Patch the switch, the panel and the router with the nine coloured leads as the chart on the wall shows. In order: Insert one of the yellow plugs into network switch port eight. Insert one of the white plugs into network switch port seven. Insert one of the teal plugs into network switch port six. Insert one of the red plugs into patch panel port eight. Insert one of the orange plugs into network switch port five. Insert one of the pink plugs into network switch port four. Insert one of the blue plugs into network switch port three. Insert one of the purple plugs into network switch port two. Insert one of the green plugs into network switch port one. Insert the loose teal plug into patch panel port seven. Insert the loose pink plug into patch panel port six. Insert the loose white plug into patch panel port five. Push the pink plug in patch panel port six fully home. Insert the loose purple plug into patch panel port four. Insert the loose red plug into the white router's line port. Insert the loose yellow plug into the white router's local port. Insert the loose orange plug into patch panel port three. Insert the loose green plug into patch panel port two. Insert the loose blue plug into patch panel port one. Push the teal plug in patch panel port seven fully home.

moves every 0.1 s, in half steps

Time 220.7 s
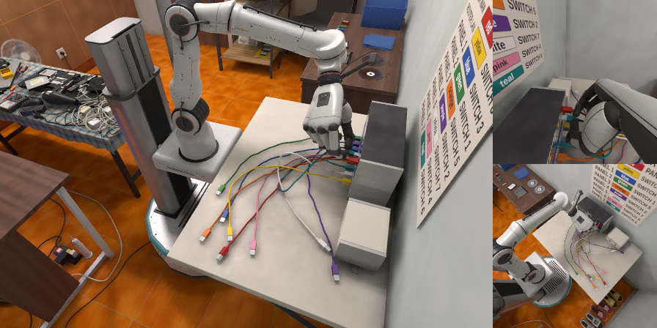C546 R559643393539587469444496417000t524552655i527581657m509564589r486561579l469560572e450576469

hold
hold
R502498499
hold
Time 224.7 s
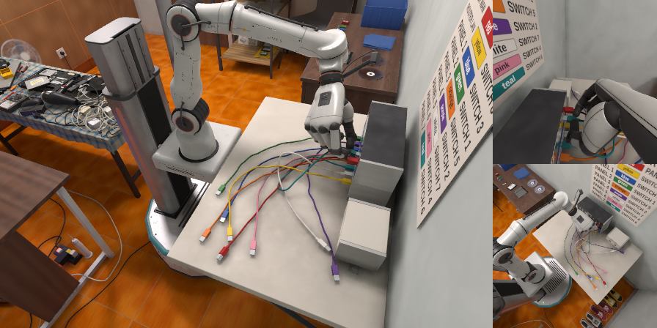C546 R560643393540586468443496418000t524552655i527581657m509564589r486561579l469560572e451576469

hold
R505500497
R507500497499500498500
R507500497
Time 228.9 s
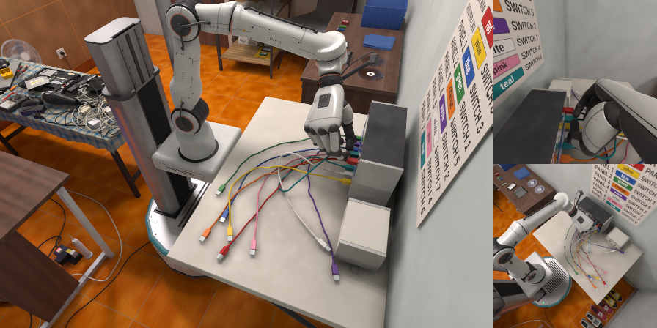C546 R560644392541585467442496418000t523552654i526580658m509562598r486558586l469557579e451576469

R511502495
Rt502510496i502488494m500500498r500501498
hold
R507502497t501506498i501493497m500500499
R502502499t500501500i500499500m500500501r500500501
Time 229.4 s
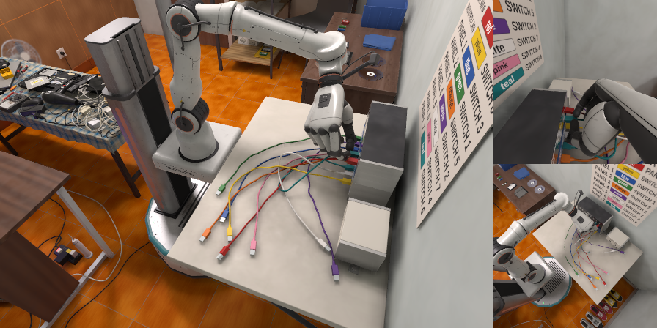C546 R560644392541585467442496418000t523552655i526580658m509562595r486559585l469557577e451576469

R496504500t500499500i500501500
R492504502t500498500i500502500
R488504503t500497500i500503500
R487504506501498502500t500496500i499504500
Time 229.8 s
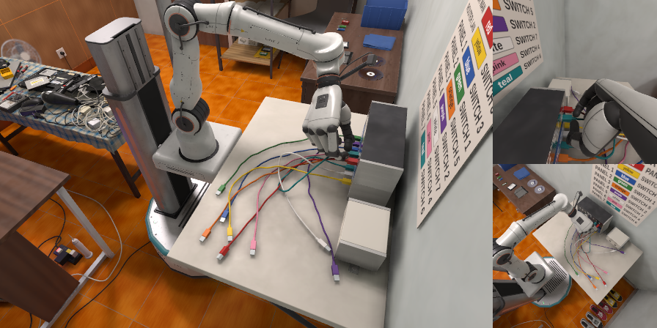C546 R558645393541585467443496418001t523550655i526582657m509562596r486559585l469557577e449576469

R489502505i499505501
Rt501499500i499506500m500500503r500500503l500500502
hold
Rm500501505r500501504l500500502
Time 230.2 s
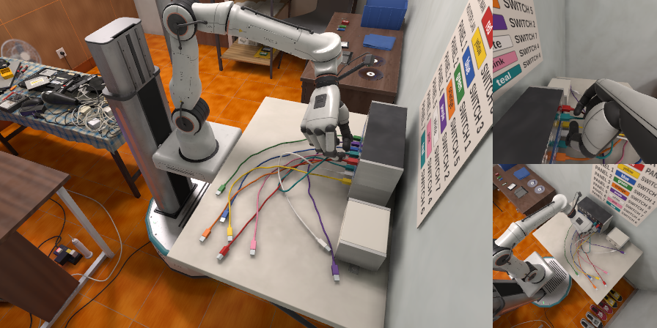C546 R558645393541585468444496417005t524548655i525586656m509562599r486559588l469557579e448576469

Rm500500503r500500503l501500502
Rm500500503r500500503l501500502
Rm500500503l501500502
Rr500499502l500500502
Rt500505500i500496500m500500503r500498503l501499504
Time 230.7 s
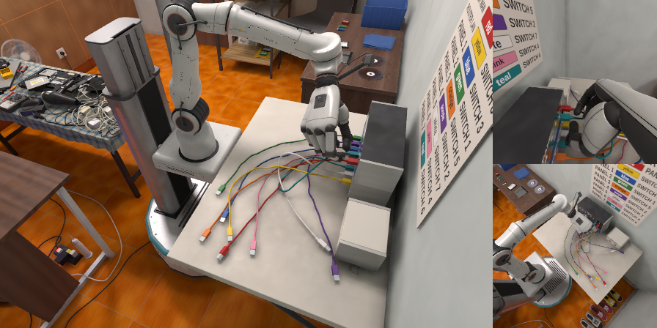C546 R558645393541585468444496417005t524548655i525587656m509562604r486558592l469557582e448576469

hold
Ri500495500
Rt500503500i500495500
Rt500503500
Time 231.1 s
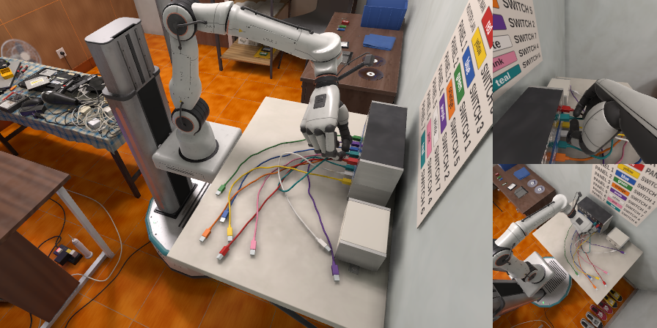C546 R557645393541585468444496418000t524553655i526581657m509562605r486557594l470556585e448576469

Ri500495500
Rt501504500i501495500
Rt501504500i501495500
Rt500504500i501494500
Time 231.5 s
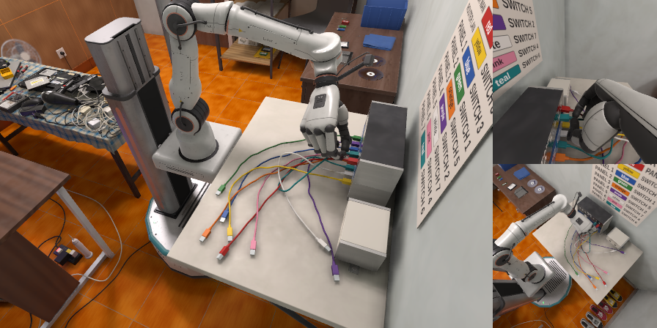C546 R557645393541585468444496418000t524556656i526578658m509562605r486557594l470556585e448576469

R503498496502502499500t500503498i500496498r500500499l500500499
R506496495t501510495i502489494m500500497r500501496l500500497
R508496494500502500500t502516491i503484490m500499495r500500496l501500496
R510496493t504518490i504482489r500500496l501501496
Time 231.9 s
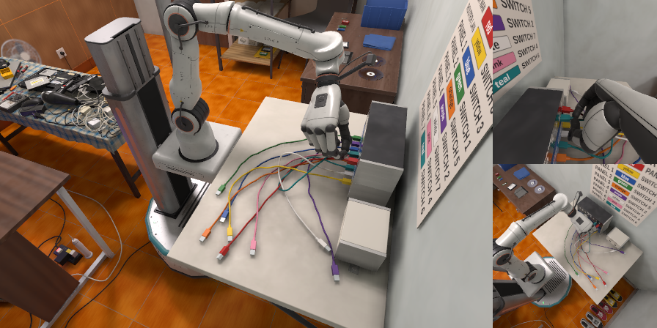C546 R558644393540586468442497419000t522557655i526577657m509562602r486557590l470556582e449576469

R514496491m500500495r500500496l501501496
R515496491m500500495r500500496
R519498489r500501496l500501497
R521498488i503483491m500500496r500501496l500501497
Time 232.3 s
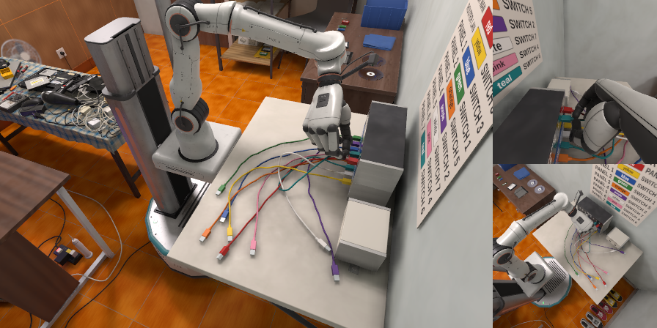C546 R559644393541586468442497419000t519557655i526577657m510562597r486557586l470557578e450576469

R521500488m500500496r500501496l500501497
hold
Rm500501496r499501496l500501497
hold
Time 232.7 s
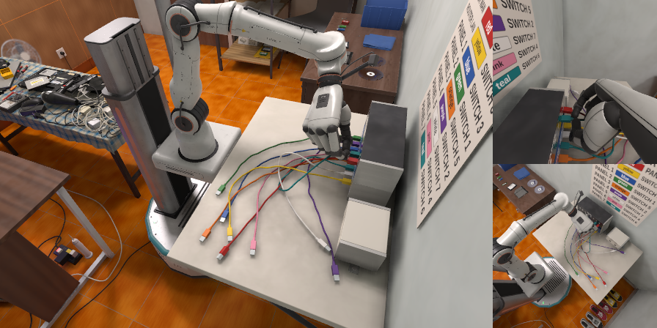C546 R559644393540586468441497419000t520557655i529576656m510562591r486559581l469559574e451576469

hold
Rm500501498r500502499l500501499
R520496491t506515491i500486492m500501500r500502500l501500500
R516496492t505505495i499494496m499499506r500500505l500500503
R511496495t505493500i498506500m499498513r500497512l501498506
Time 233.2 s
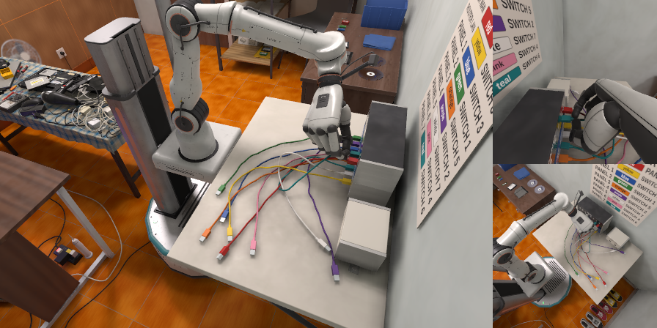C546 R559644393541585468442497419000t519556654i528576655m509562593r486559583l469559575e451576469

R506496499t504488501i498512501m499501511l501497509
R501492502500498500500t505488502i497513502m500501509r500499504l500498505
R496488506t505489501m500500503r500500503
R491474509t503495500m500499502r500500503l500500503
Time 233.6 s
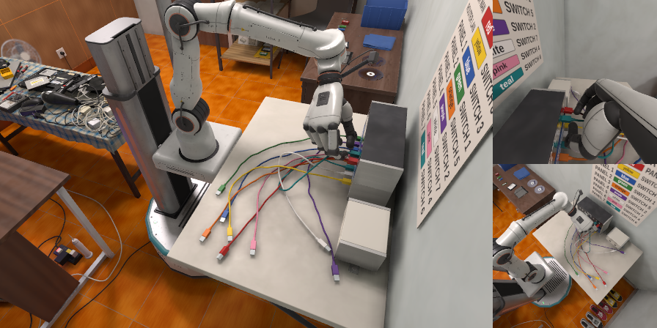C546 R559642394541585468442497418011t525543655i525589657m509562604r486557591l469557581e450576469

R484458512t500500499i499499500m500499502r500500503l501499504
R472440511500502500500t499502500i500499500
R458426509500506500500t499502500m500500501
R439430489500518500500i500499500
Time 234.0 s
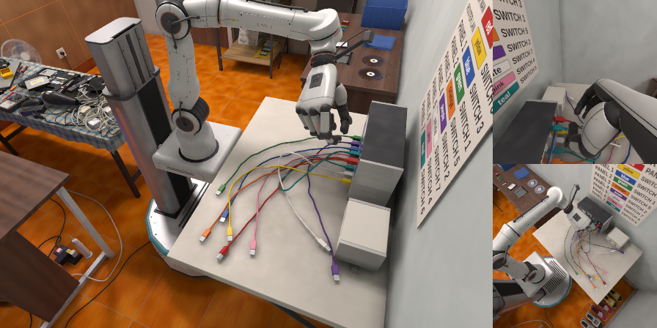C546 R552629395540585466440497420009t525545655i525589657m509561605r486557594l470555585e443575471

R420452456500538500500
R412478431502552499500t500501500
R411496420502558499500
R412510417501560502500
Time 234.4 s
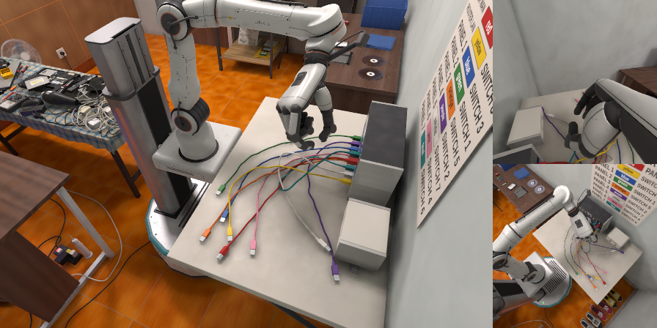C546 R535624383529585456417499444008t525545655i525588657m509562605r486557594l470555585e445575469

R414524417501562502500
R417538418498560501500
R417550418498558501500
R419560423499556503500
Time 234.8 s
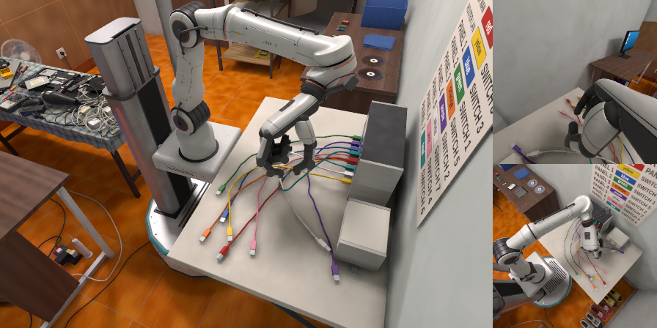C546 R513633362505586449401500489008t525546655i525588657m509562605r486557594l470555585e455578461

R424568428499552503500
R431578433498546501500
R437590441500542500500
R450592455500532500500
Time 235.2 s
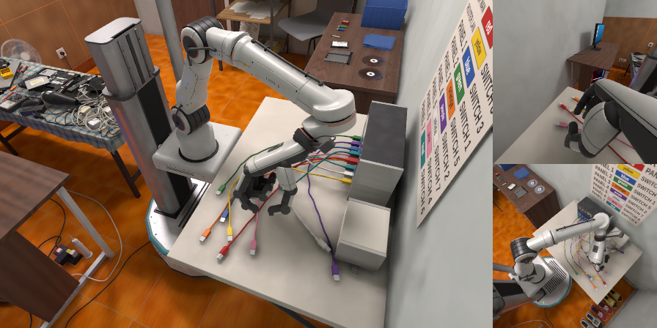C546 R500649350490586450402500520008t525546655i525588657m509562605r486557594l470555585e463583448

R469584472498520501500
R482570486498512501500
R491552495
R496532500
